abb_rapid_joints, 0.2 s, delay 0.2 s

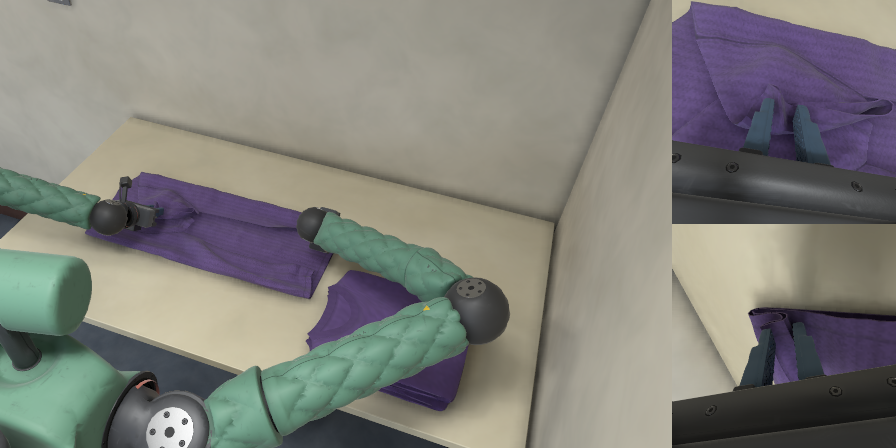R joints 112 52 -123 119 -129 58 -8, 804 -256 29, 64 -1 -77, -77 1 -64, 20. L joints 110 58 -123 134 27 -66 97, 711 240 36, 81 -1 -59, -1 -100 0, 22. Torso joints 475. Base. Camera -267 -603 1192, 68 21 -71, 33 -94 3
T_ROB_R: MoveAbsJ [111.8,52.4,-122.8,118.8,-128.5,57.7,-7.5], vmax, fine, tool0;
T_ROB_R: g_MoveTo 20.1;
T_ROB_L: MoveAbsJ [109.5,58.0,-123.5,134.5,27.2,-65.9,96.6], vmax, fine, tool0;
T_ROB_L: g_MoveTo 21.7;
Set_torso [474.7];
Set_base [0.0,0.0,0.0];

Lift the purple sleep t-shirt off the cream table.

T_ROB_R: MoveAbsJ [112.9,52.7,-122.9,119.3,-122.4,58.5,-10.7], vmax, fine, tool0;
T_ROB_L: MoveAbsJ [111.3,58.4,-124.1,135.9,31.2,-66.2,95.6], vmax, fine, tool0;
